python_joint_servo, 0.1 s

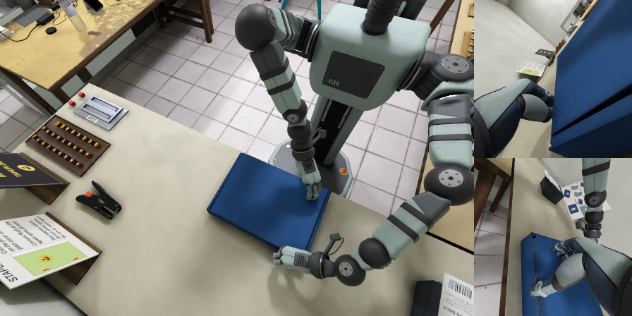R joints 128 4 38 126 10 26 -35, 405 34 869, 5 5 -100, 65 75 7, 76, tips 12 -5 104, 18 83 105, 3 83 105, -11 83 103. L joints 86 22 61 52 1 -40 -97, 640 54 832, 12 -35 -93, -28 89 -37, 0, tips 12 -35 104, 18 -42 105, 4 -41 105, -11 -42 102. Torso joints 689. Base. Camera 758 30 1606, -38 -30 -87, -52 85 -6
right.servo_j([2.239, 0.068, 0.671, 2.192, 0.177, 0.458, -0.604])
right.gripper.move(0.076)
right.move_thumb(0.012, -0.005, 0.104)
right.move_index(0.018, 0.083, 0.105)
right.move_middle(0.003, 0.083, 0.105)
right.move_ring(-0.011, 0.083, 0.103)
left.servo_j([1.496, 0.385, 1.059, 0.905, 0.012, -0.694, -1.686])
left.gripper.move(0.000)
left.move_thumb(0.012, -0.035, 0.104)
left.move_index(0.018, -0.042, 0.105)
left.move_middle(0.004, -0.041, 0.105)
left.move_ring(-0.011, -0.042, 0.102)
torso.move(0.689)
base.move(0.000, 0.000, 0.000)

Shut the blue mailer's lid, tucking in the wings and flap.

right.servo_j([2.238, 0.034, 0.680, 2.169, 0.210, 0.415, -0.565])
right.gripper.move(0.077)
right.move_thumb(0.013, -0.006, 0.104)
right.move_index(0.018, 0.084, 0.105)
right.move_middle(0.004, 0.084, 0.105)
right.move_ring(-0.011, 0.084, 0.102)
left.servo_j([1.495, 0.387, 1.060, 0.908, 0.011, -0.690, -1.687])
left.move_thumb(0.013, -0.038, 0.103)
left.move_index(0.017, -0.039, 0.104)
left.move_middle(0.004, -0.040, 0.104)
